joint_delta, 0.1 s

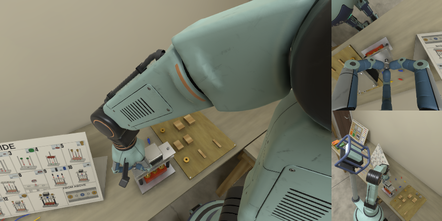R joints -27 -3 132 -5 45 -1, 272 136 192, -1 -1 -100, 86 51 -1, 14, tips 0 -15 132, 13 8 132, -12 7 132. Torso joints 278. Base. Camera 38 167 697, 56 -37 -74, -55 -84 0

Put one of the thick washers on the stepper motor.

R502511508498480501486t500509494i487493491m513492490
